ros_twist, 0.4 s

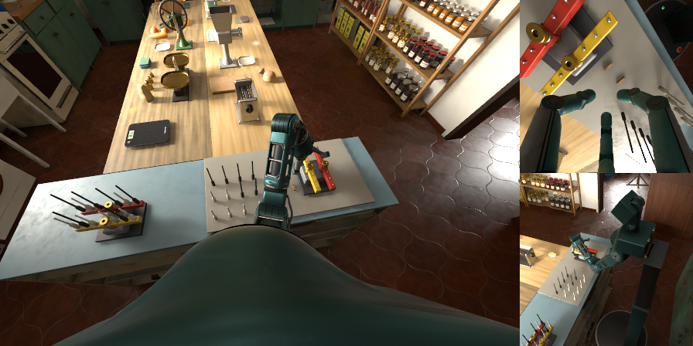R 506 -180 165, 0 1 -100, -38 92 1, 38, tips 0 -28 153, 24 14 152, -24 14 152. Base. Camera 98 -7 774, 53 -5 -85, -10 -100 0

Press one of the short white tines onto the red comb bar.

twist: {linear: {x: -0.136, y: 0.161, z: -0.020}, angular: {x: -0.01, y: -0.02, z: 0.49}}
gripper: {position: 0.039}
thumb: {thumb_x: 0.000, thumb_y: 0.000, thumb_z: 0.000}
index: {index_x: 0.000, index_y: 0.000, index_z: 0.000}
middle: {middle_x: 0.000, middle_y: 0.000, middle_z: 0.000}
cmd_vel: {linear: {x: 0.000, y: 0.000}, angular: {z: 0.000}}
